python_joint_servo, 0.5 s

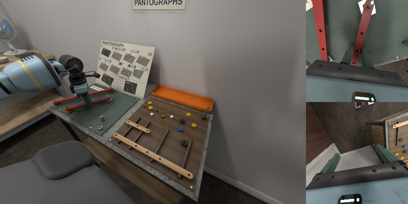R joints 154 48 -88 120 -59 101 -104, 384 -198 228, 0 0 -100, 0 100 0, 110. L joints 128 92 -95 94 -90 91 -27, 402 602 31, -1 0 -100, -49 -87 1, 28. Torso joints 329. Base. Head 34 39. Camera 210 48 414, 64 44 -63, 56 -83 0
right.servo_j([2.683, 0.843, -1.532, 2.101, -1.023, 1.760, -1.823])
right.gripper.move(0.110)
left.servo_j([2.234, 1.606, -1.656, 1.648, -1.569, 1.593, -0.472])
left.gripper.move(0.028)
torso.move(0.329)
base.move(0.000, 0.000, 0.000)
head.move(0.600, 0.681)

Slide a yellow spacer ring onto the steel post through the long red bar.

left.servo_j([2.263, 1.570, -1.587, 1.667, -1.555, 1.689, -0.417])
